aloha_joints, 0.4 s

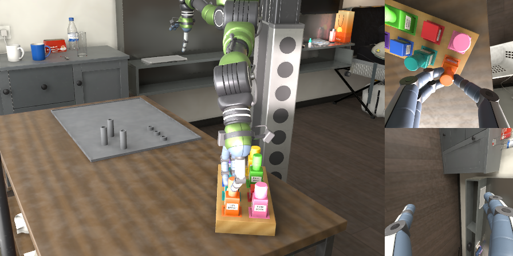R joints 66 -17 125 0 -108 0, 224 -541 224, 26 -58 -77, 31 -71 63, 126, tips 0 -75 146, 12 74 147, -12 74 147. L joints 75 29 51 -14 -48 -155, 224 798 113, 1 -9 -100, -5 99 -9, 11, tips 0 14 143, 12 -17 146, -12 -12 145. Torso joints 781. Base. Camera 430 1627 574, -12 -92 -36, -99 12 2
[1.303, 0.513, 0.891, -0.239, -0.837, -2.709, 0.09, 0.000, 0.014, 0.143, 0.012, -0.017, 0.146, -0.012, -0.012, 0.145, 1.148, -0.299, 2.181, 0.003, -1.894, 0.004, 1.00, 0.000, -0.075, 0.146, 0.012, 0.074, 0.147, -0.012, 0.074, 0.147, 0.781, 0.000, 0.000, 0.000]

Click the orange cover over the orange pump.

[1.303, 0.513, 0.898, -0.235, -0.854, -2.714, 0.00, 0.000, -0.009, 0.132, 0.012, 0.004, 0.138, -0.012, 0.006, 0.137, 1.148, -0.299, 2.184, 0.003, -1.896, 0.005, 1.00, 0.000, -0.075, 0.146, 0.012, 0.074, 0.147, -0.012, 0.074, 0.147, 0.781, 0.000, 0.000, 0.000]
